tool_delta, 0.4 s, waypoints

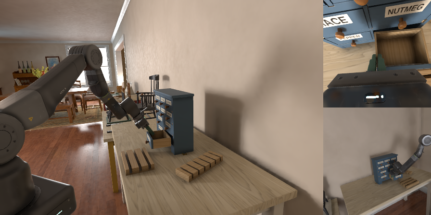R -75 379 1016, 54 83 15, 26 0 -97, 5. Base. Camera 1252, -1 21 98, 100 4 0

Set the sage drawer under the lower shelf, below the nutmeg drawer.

R508497504500500500495 B500499500
